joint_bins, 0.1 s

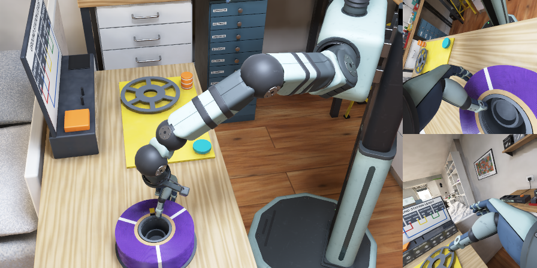R joints 142 83 35 140 1 32 -15, 492 -183 289, 52 81 -27, 86 -47 21, 81, tips 13 -10 103, 18 89 104, 3 90 105, -11 90 102. L joints 139 52 -16 70 16 -64 -152, 394 560 66, 4 27 -96, 0 96 27, 65, tips 13 -1 105, 20 -78 105, 6 -78 105, -8 -34 55. Torso joints 739. Base. Camera 74 1264 974, 23 -72 -66, -95 -32 1

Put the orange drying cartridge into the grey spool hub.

128 128 128 128 128 128 128 255 128 128 128 128 128 128 128 128 128 128 128 128 132 126 125 129 129 126 128 205 128 128 128 128 128 128 128 128 128 128 128 128 128 128 128 128
